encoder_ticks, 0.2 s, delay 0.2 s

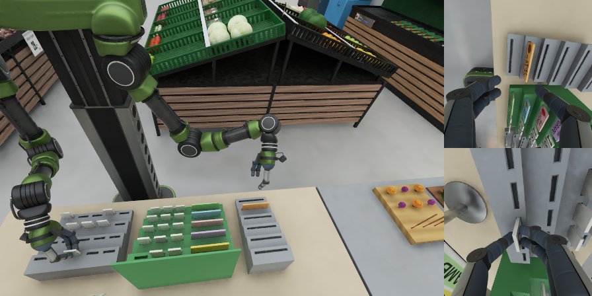R joints -27 -5 120 -11 -66 -147, 482 -10 947, 15 26 -95, -99 2 -15, 3, tips 0 -11 146, 12 9 147, -12 10 147. L joints 80 24 96 54 -107 129, 279 681 1017, 17 -17 -97, 99 5 17, 56, tips 0 37 145, 12 -36 147, -12 -35 146. Torso joints 671. Base. Camera 763 442 1730, -68 11 -72, 10 99 5
1738,1997,3414,1918,1299,376,3,0,-11,146,12,9,147,-12,10,147,2955,2319,3143,2657,835,3511,56,0,37,145,12,-36,147,-12,-35,146,671,0,0,2048

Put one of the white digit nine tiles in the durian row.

1734,2014,3439,1919,1256,370,0,0,-2,142,12,3,144,-12,4,144,2955,2319,3143,2657,835,3511,56,0,37,145,12,-36,147,-12,-36,146,671,0,0,2048
